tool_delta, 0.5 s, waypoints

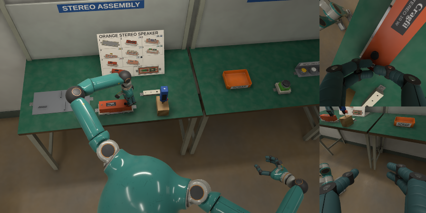R 629 1463 541, -42 58 69, 85 0 52, 62, tips 0 -40 145, 12 39 147, -12 39 147. L -112 1530 944, 6 100 -8, -60 10 79, 1, tips 0 10 129, 12 -9 132, -12 -6 130. Base. Camera 1591, 4 86 51, 100 -5 0

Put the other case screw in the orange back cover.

R500500500500500500501t500500500i500500500m500500500 L499500501500500500505t500503500i500497500m500497500 B500500500
